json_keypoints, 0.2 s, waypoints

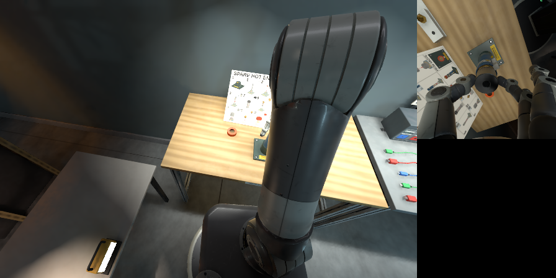R 521 -125 1033, 0 1 -100, -78 63 1, 42, tips 0 -34 175, 30 98 175, 0 31 178, -30 95 176. Base. Head 4 55. Camera 12 161 1606, 58 4 -82, 7 -100 0
{"arm": {"points": [521.7, -125.7, 1152.8, 545.4, -144.5, 1032.6, 497.1, -105.5, 1033.1], "thumb": [0.0, -33.9, 175.5], "index": [30.3, 97.8, 175.4], "middle": [0.0, 31.4, 177.7], "ring": [-30.3, 95.3, 176.5]}, "base": [0.0, 0.0, 0.000], "head": [0.073, 0.955]}

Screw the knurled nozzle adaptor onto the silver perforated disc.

{"arm": {"points": [521.7, -125.7, 1152.7, 537.4, -142.2, 1032.6, 505.2, -107.7, 1032.9], "thumb": [0.0, -15.6, 169.7], "index": [30.3, 97.4, 175.5], "middle": [0.0, 4.3, 167.9], "ring": [-30.3, 94.9, 176.6]}}
